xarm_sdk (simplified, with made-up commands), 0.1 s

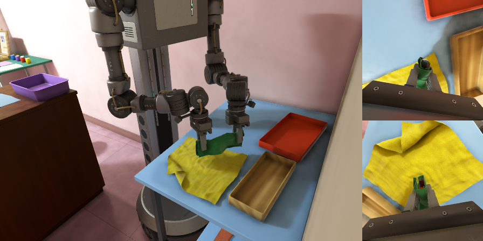R 352 -98 76, 13 -5 -99, -92 36 -14, 20. L 422 42 75, 13 -5 -99, 92 -37 14, 21. Base. Camera 888 -625 623, -68 54 -49, 65 76 -7
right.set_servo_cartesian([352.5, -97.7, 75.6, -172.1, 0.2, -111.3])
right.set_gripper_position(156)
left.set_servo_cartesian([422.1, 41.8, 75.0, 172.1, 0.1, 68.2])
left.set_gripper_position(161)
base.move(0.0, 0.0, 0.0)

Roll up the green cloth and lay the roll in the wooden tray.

right.set_servo_cartesian([352.4, -97.5, 75.8, -172.1, 0.1, -111.2])
right.set_gripper_position(1)
left.set_servo_cartesian([422.1, 42.0, 75.3, 172.0, 0.2, 68.1])
left.set_gripper_position(85)
base.move(0.0, 0.0, -0.2)
